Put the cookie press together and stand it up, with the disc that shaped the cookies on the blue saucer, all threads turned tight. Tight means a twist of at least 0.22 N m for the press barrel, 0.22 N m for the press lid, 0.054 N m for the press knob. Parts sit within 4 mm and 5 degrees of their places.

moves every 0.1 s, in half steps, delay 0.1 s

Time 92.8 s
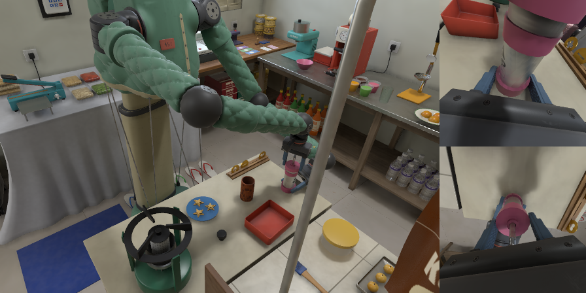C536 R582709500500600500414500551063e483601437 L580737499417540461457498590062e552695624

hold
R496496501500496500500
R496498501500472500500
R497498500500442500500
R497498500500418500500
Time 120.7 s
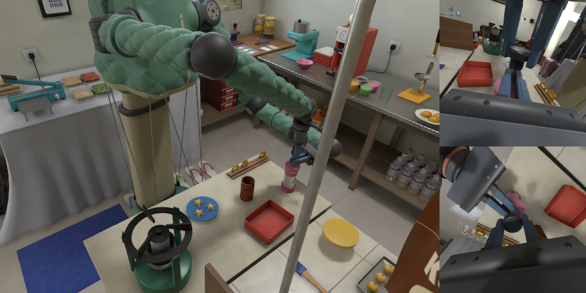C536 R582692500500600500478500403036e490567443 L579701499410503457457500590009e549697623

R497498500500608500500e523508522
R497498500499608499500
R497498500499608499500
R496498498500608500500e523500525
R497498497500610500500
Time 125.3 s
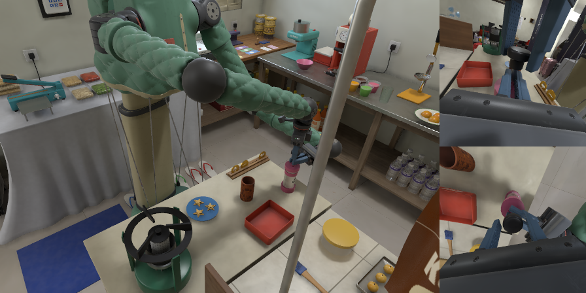C536 R582692500499600500538500593050e485581437 L579701499410503457457500591009e549697623

R497498500499500499479
hold
hold
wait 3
R497498500500502500490
R497498500500524500500
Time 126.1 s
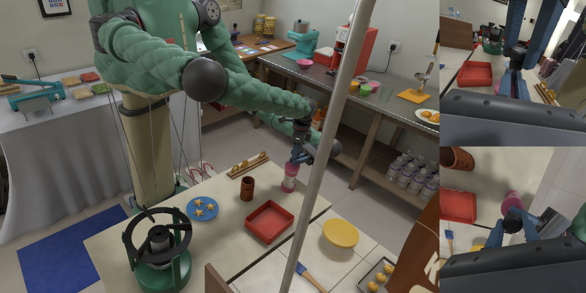C536 R582692500500600500538500593036e485581437 L579701499410503458457500591009e549697623

R497498500500554500500
R497498500500582500500
R497498500500598500500e515514514
R497498500501606499500
R497498500499608499500
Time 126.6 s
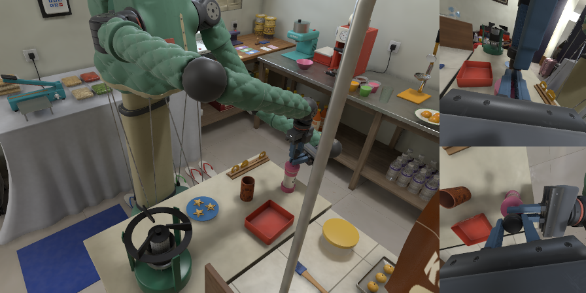C536 R582692500499600500587500549036e485581437 L579701499410503457457500590009e549697623

R497498500499608499500e518510516
R497498500501606499500
R497498500501608499500
R497498500499610499500
R497498500499608499500e516510515
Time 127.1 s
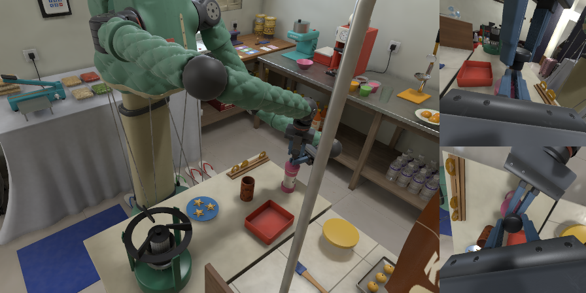C536 R582692500500600501588501452036e485579437 L579701499410504457457500590009e549697623

R497498500499608499500
R497498500500606500500
R497498500500608500500e516514515
R497498500499608499500
R497498500499610499500
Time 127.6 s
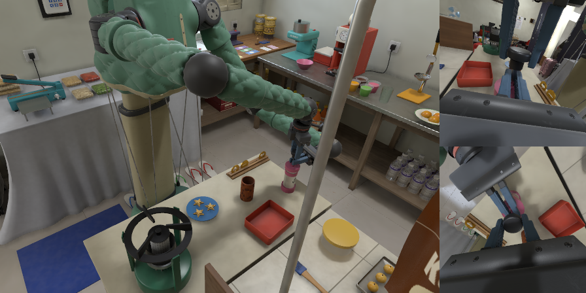C536 R582693500500600501505501400036e486578438 L579701499410503457457500590009e549697623

R499498499500606500500e518508516
R499498499500608500500
R497498500499610501500
R497498500499610499500
R496498498499608499500
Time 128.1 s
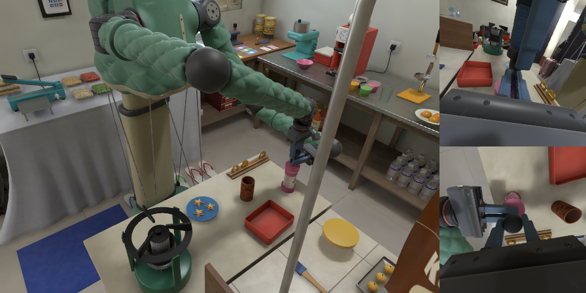C536 R582693500500600500418500443036e487575439 L579701499410503457457500590009e549697623

R496498498500608500500
R497498500500608500500e519508518
R497498500500600500500
R497498500500586500500
R497498500500556500500
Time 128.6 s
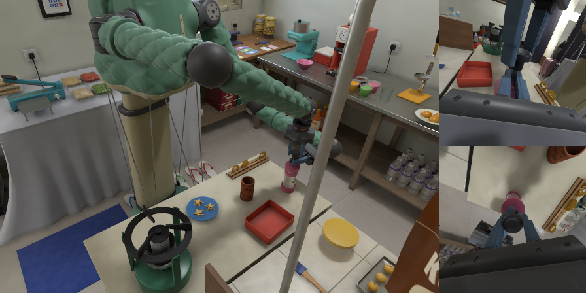C536 R582693500500600500407500536036e488572440 L579701499410503457457500590009e549697623

R497498500500522500500
hold
hold
hold
R497498500500500500514
hold
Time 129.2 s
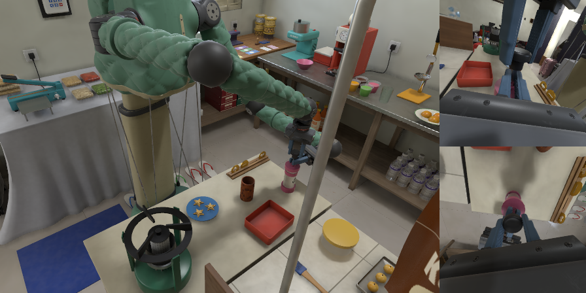C536 R582693500500600500414500551036e488571441 L579701499410503457457500590009e549697623

hold
hold
R497498500500490500500
R497498500500460500500
R496498501500430500500e507548502
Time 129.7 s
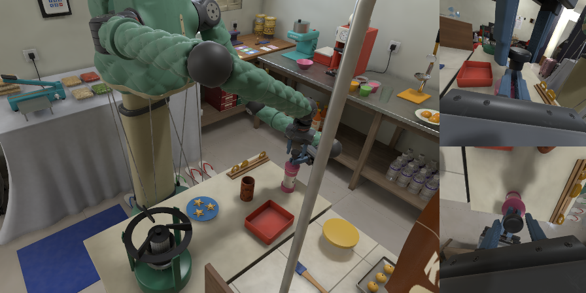C536 R582693500500600500411500545050e488572440 L579701499410503458457500591009e549697623

R496498501500408500500e500566494
R496498498500394500500 Le511490479
R494500497499390499500
R496500501499390499500
R499494501500388500500e514522512
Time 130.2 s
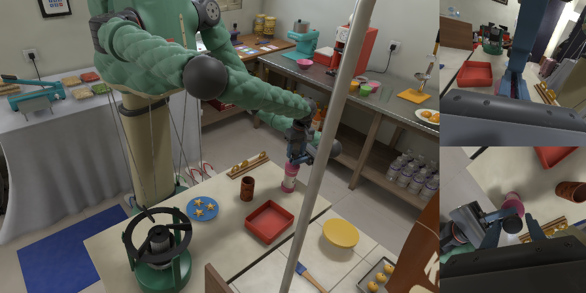C536 R582693500500600500410500457050e486579437 L579701499410503458458500591009e549697623

R499498501500388500500
R497498500501390499500
R494498500500390500500e511524509
R496498498500388500500
R499498501500390500500e515520514
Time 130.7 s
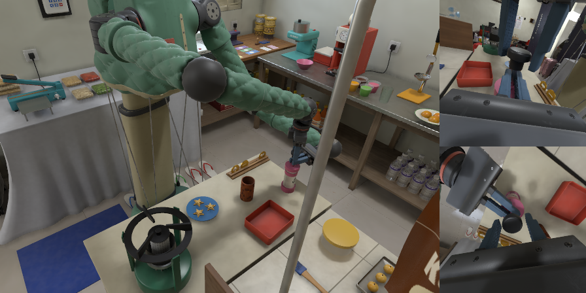C536 R582693500500600500493500400050e485581437 L579701499410503458457500591009e549697623

R497498500500390500500
R497496500500388500500
R497498500500390500500
R497498500500388500500e515520514
R496500501500388500500
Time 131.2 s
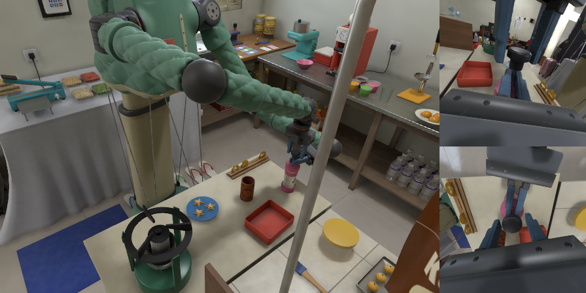C536 R582693500500600500582500442050e485582437 L579701499410503457457500591009e549697623

R496498501500388500500
R494498500500390500500
R496498498500392500500e514522512
R497498500500390500500
R499498501500390500500
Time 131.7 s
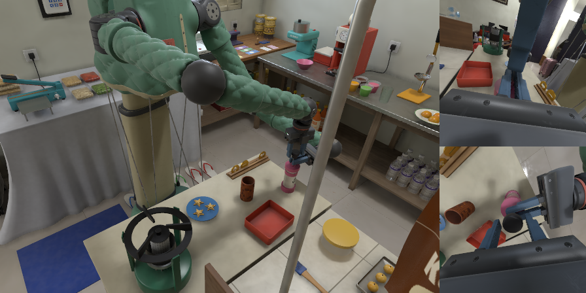C536 R582693500500600500591500541050e485582436 L579701499410503458457500591009e549697623

R497498500500392500500e515520514
R497498500500406500500
R497496500500426500500
R496500501500458500500
R497498500
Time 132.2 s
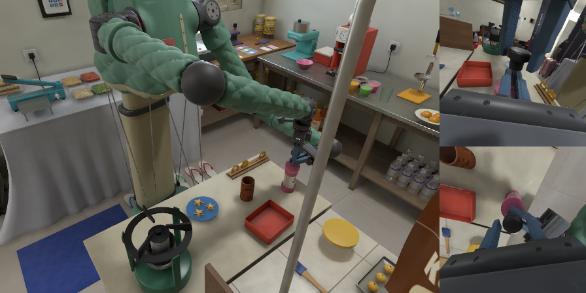C536 R582693500500600500530500595050e484583436 L579701499410503458457500591009e549697623

hold
hold
hold
R497498500500500500479
hold
hold
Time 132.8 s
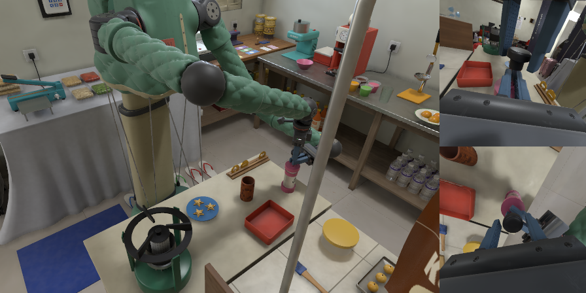C536 R582693500500600500528500596046e484583436 L579701499410503458457500591009e549697623

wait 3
R496498501500500500490
hold
R497498500500512500500
R497498500500544500500
R497498500500574500500e516512515
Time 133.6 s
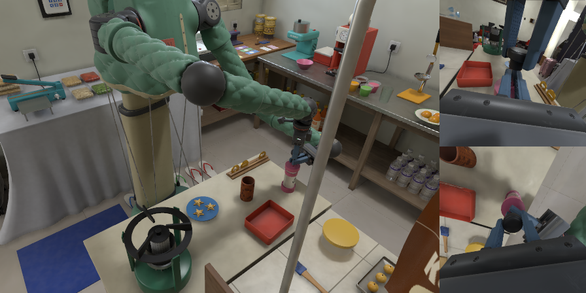C536 R582693500500600500535500594036e484583436 L579701499410503458457500591009e549697623

R494498500500596500500
R496498501500608500500
R496498501500610500500
R497498500500612500500
R497498500500612500500e516512515
